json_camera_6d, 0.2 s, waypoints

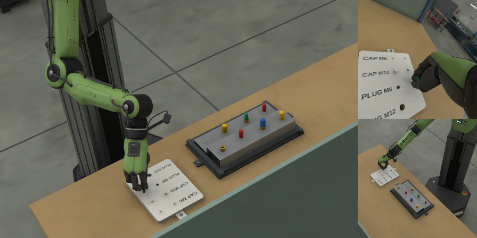R -100 181 1669, 8 75 66, -16 66 -73, 1, tips 16 38 124, 24 53 125, 5 55 125, -10 41 61. Base. Camera 1271, -8 -75 -66
{"arm": {"position": [-0.100, 0.181, 1.669], "rotation": [0.983, 0.047, -0.178, -0.164, 0.664, -0.730], "gripper": 0.001, "thumb": [0.016, 0.038, 0.124], "index": [0.024, 0.053, 0.125], "middle": [0.005, 0.055, 0.125], "ring": [-0.010, 0.041, 0.061]}, "base": [0.000, 0.000, 0.000]}

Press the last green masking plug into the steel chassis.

{"arm": {"position": [-0.087, 0.161, 1.659], "rotation": [0.986, 0.035, -0.164, -0.145, 0.664, -0.733], "gripper": 0.000, "thumb": [0.017, 0.053, 0.118], "index": [0.022, 0.045, 0.122], "middle": [0.005, 0.047, 0.121], "ring": [-0.010, 0.041, 0.058]}, "base": [0.000, 0.000, 0.000]}
